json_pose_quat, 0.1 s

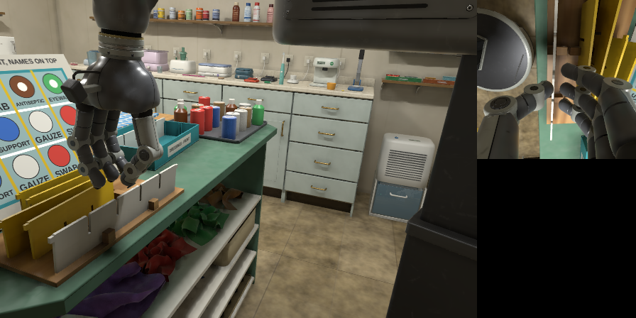R 341 279 909, 8 3 -100, 92 39 9, 8, tips 0 -17 175, 30 15 178, 0 15 178, -30 15 178. Base. Camera -130 513 1109, 64 -69 -33, -72 -69 5
{"arm": {"position": [0.341, 0.279, 0.909], "rotation": [0.026, 0.552, 0.833, 0.037], "gripper": 0.008, "thumb": [0.000, -0.017, 0.175], "index": [0.030, 0.015, 0.178], "middle": [0.000, 0.015, 0.178], "ring": [-0.030, 0.015, 0.178]}, "base": [0.000, 0.000, 0.000]}

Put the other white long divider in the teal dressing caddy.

{"arm": {"position": [0.341, 0.278, 0.904], "rotation": [0.025, 0.552, 0.833, 0.037], "gripper": 0.009, "ring": [-0.030, 0.014, 0.178]}}
